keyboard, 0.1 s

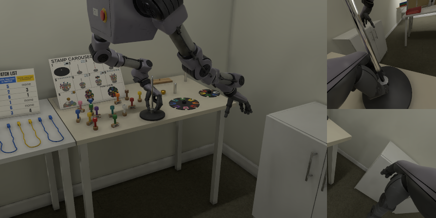R 371 718 1572, 0 100 0, 87 0 49, 96, tips 15 -12 123, 26 105 124, 5 106 125, -16 106 122, -40 102 103. L -54 766 1724, -10 93 -34, -96 0 28, 21, tips 15 -28 124, 22 -63 126, 5 -63 125, -12 -43 56, -28 -40 51. Base. Camera 1608, 0 41 91, 100 -1 0

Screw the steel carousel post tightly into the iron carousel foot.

L> f2 e1 x16 thumb 1 -5 -4 index -1 3 -2 middle 0 2 -2
